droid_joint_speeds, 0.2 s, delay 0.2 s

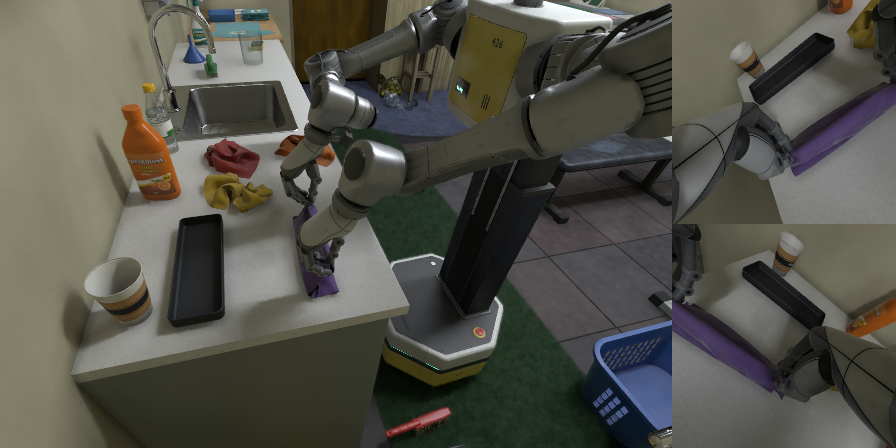R joints 68 20 -69 103 46 -94 90, 590 96 995, -22 3 -98, 98 3 -22, 0, tips 18 46 133, 24 58 135, 6 57 135, -12 53 132. L joints 98 74 -125 121 55 -37 81, 598 305 997, -21 -2 -98, -98 7 21, 0, tips 18 -46 132, 25 -61 135, 7 -58 134, -11 -56 131. Torso joints 792. Base. Camera 727 755 1505, -23 -72 -66, -96 28 3

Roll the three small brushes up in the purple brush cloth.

[0.00, 0.01, -0.04, 0.05, 0.05, 0.00, 0.07, 1.00, 0.000, 0.000, 0.000, 0.000, 0.000, 0.000, 0.000, 0.000, 0.000, 0.000, 0.000, 0.000, -0.03, 0.02, -0.01, 0.07, -0.04, -0.02, 0.03, 1.00, 0.000, 0.000, 0.000, 0.000, 0.000, 0.000, 0.000, 0.000, 0.000, 0.000, 0.000, 0.000, 0.002, 0.000, 0.000, 0.00]
